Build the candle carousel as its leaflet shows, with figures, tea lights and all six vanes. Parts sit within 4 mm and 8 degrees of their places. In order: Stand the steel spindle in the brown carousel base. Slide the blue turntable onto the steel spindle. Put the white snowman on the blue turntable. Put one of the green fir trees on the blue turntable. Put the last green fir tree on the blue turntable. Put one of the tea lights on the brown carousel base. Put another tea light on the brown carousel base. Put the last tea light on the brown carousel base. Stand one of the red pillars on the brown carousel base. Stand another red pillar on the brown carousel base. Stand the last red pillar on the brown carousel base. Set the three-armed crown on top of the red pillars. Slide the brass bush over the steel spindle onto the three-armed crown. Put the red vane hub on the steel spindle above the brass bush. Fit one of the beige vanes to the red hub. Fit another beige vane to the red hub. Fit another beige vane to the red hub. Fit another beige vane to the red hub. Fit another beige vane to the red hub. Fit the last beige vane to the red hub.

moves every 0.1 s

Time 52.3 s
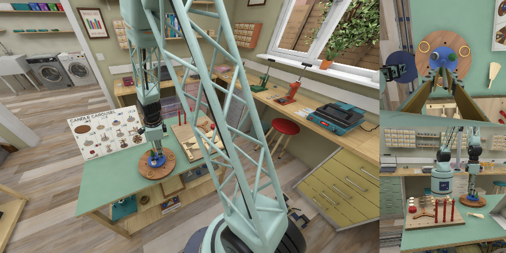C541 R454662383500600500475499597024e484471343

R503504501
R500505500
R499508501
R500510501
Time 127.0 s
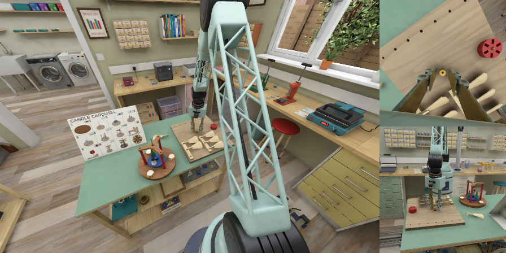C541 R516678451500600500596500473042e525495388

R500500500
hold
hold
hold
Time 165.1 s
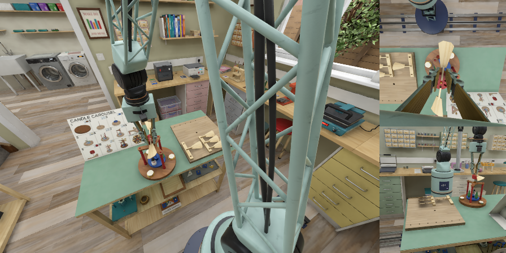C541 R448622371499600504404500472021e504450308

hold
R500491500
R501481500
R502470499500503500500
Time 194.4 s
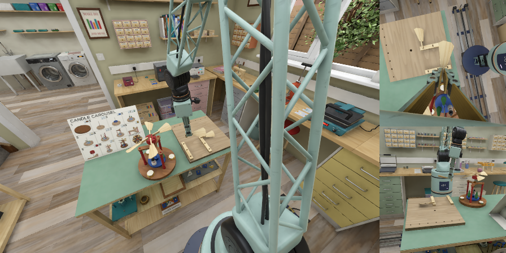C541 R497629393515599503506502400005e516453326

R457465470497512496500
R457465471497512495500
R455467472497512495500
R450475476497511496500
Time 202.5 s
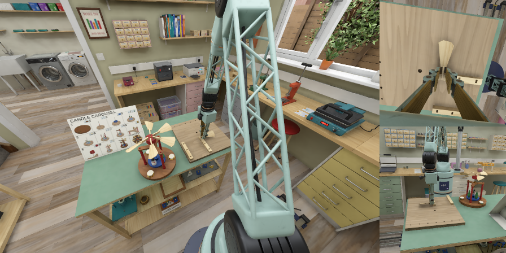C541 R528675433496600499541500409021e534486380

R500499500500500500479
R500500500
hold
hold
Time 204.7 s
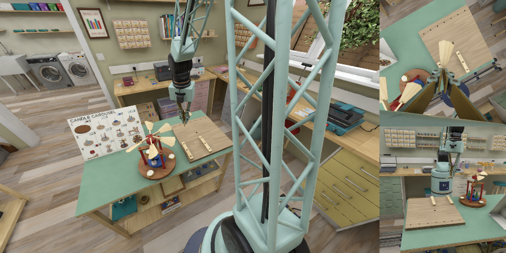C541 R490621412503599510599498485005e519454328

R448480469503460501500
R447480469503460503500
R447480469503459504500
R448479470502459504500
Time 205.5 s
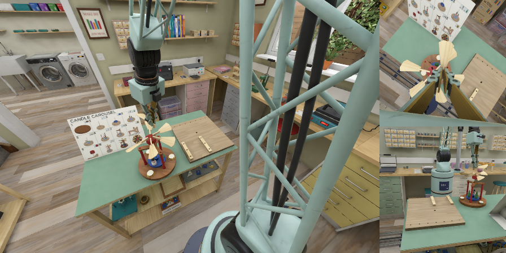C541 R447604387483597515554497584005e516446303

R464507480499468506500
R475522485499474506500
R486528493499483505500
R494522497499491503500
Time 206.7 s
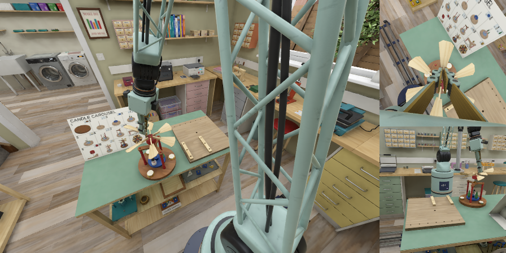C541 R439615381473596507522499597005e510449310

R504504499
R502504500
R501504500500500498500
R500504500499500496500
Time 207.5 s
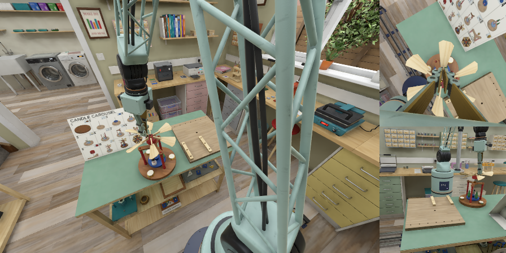C541 R438618382489599503522500597005e503452314

hold
hold
R500499500500500500500
R499500500500500498500
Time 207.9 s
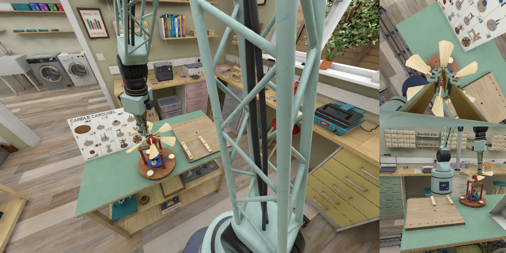C541 R438618382488599503522500597005e503452314

R497504501498500493500
R495508501497500488500
R495509501498500489500
R498507500499500493500
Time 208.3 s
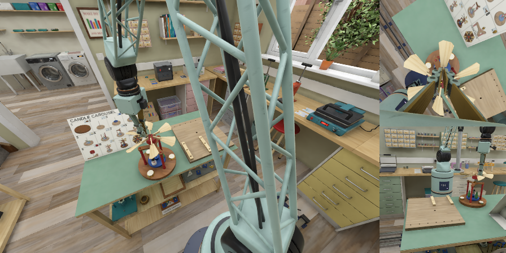C541 R437621382502600500523500597005e495456318

R500504500500500496500
R499502501499500497500
hold
hold
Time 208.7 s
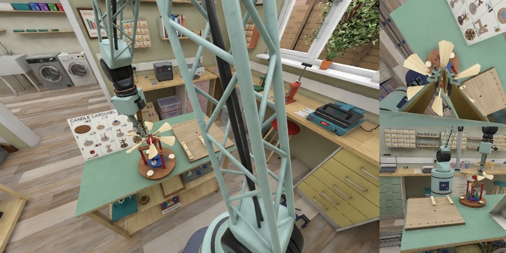C541 R436621382505600499522500597005e492457320

hold
hold
R500500500500500500515
hold
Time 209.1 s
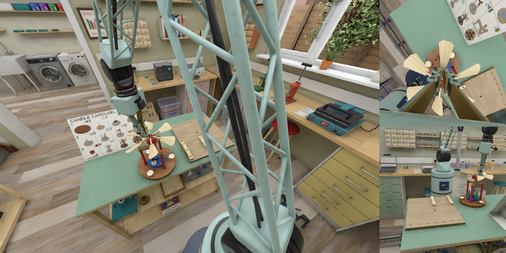C541 R436621382505600499522500597005e492457320

hold
hold
hold
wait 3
R500494500
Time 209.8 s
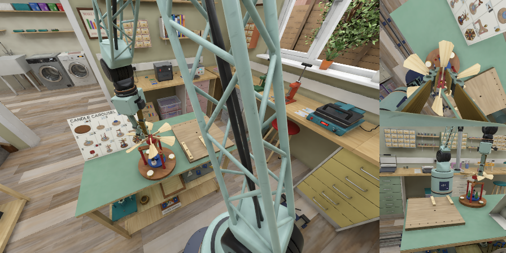C541 R436621382505600499522500597021e492457320

R499486500
R498476500
R496468501
R492464502
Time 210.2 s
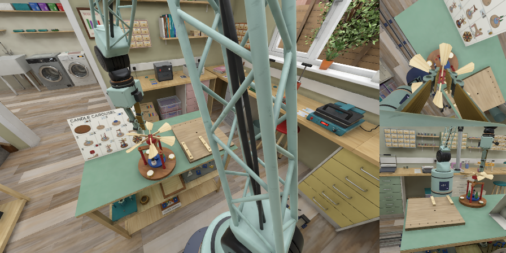C541 R435610382505600499522500597021e495455316

R489465502
R486468503
R486471502
R489479502
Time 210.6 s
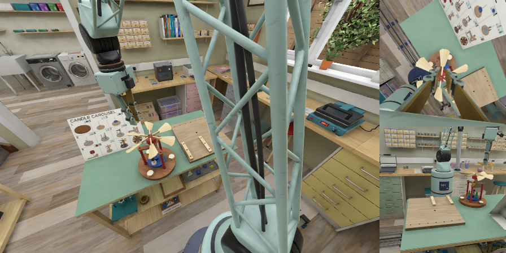C541 R430596383505600499522500597021e498453312

R493487502
R496494501
hold
hold
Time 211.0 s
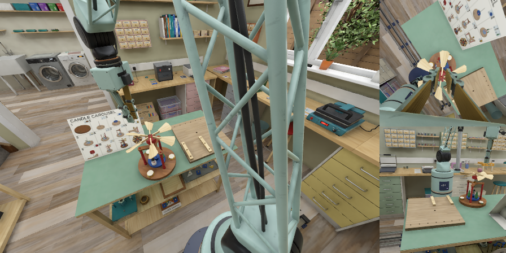C541 R428594384505600499522500597021e497453312

hold
hold
hold
hold
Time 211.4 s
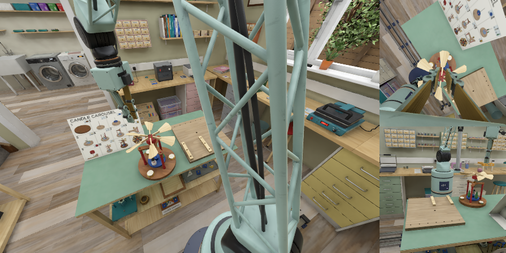C541 R428594384505600499522500597021e497453312

hold
hold
hold
hold
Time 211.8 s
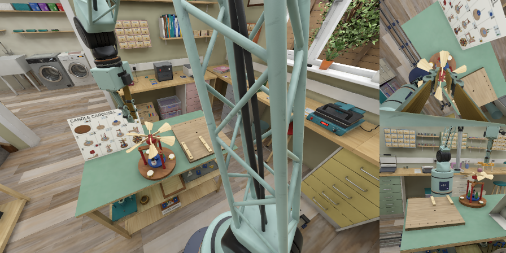C541 R428594384505600499522500597021e497453312

done
